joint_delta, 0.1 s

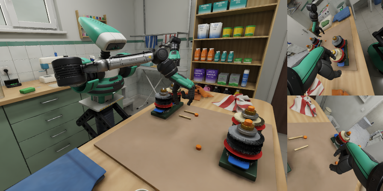R joints 119 45 -98 92 86 -63 32, 609 -141 168, 0 0 -100, 95 32 0, 19, tips 15 23 125, 15 70 126, 7 44 75, -10 40 67, -21 39 60. L joints 127 72 -94 108 128 -79 -35, 432 220 228, 0 0 -100, -26 96 0, 28, tips 15 -17 124, 15 -76 125, 6 -44 74, -10 -41 66, -22 -39 60. Torso joints 218. Base. Camera 734 -709 413, -46 82 -35, 88 48 -3

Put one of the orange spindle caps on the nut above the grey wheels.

R452499501427505545420500i500500500m500500500r500500499l501500500 L500500500500500499500501t500500500i500500500m500500500r500500500l500500500 B500500500
